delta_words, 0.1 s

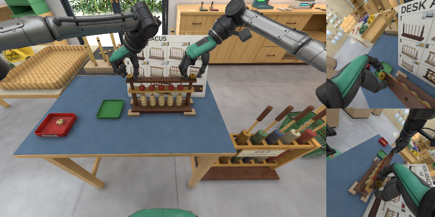R 117 282 440, -1 100 1, -99 -1 -12, 35, tips 15 22 124, 23 72 125, 7 72 125, -10 40 66, -22 39 59. L -134 282 440, 1 100 1, 91 0 -42, 35, tips 15 -22 124, 24 -72 125, 6 -72 125, -10 -40 66, -21 -39 60. Base. Camera 474, 0 74 68, 100 0 0

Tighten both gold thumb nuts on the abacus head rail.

R right 1 tipnear 1 ccw 14 open 1t499501500m500500500r500500499l500500499 L right 1 up 1 near 2 tipnear 1 ccw 14 open 1t500499500i500500500m500499499r500500500l500500499 B500500500
